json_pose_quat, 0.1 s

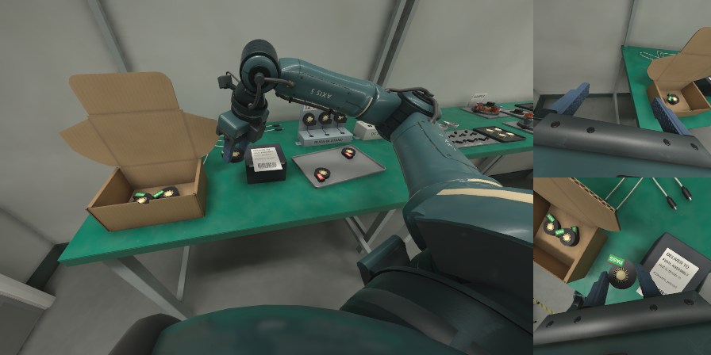R 472 -172 129, 36 16 -92, 41 -91 0, 47. L 545 341 232, 72 -48 -50, -56 -83 -1, 110. Base. Head -31 40. Camera 102 -43 370, 66 -39 -65, -51 -86 0
{"right": {"position": [0.472, -0.172, 0.129], "rotation": [0.041, -0.957, -0.208, -0.198], "gripper": 0.047}, "left": {"position": [0.545, 0.341, 0.232], "rotation": [0.141, 0.829, -0.256, 0.477], "gripper": 0.110}, "base": [0.000, 0.000, 0.000], "head": [-0.536, 0.705]}

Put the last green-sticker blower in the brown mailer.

{"right": {"position": [0.482, -0.120, 0.133], "rotation": [0.049, -0.950, -0.236, -0.199], "gripper": 0.043}, "head": [-0.534, 0.704]}
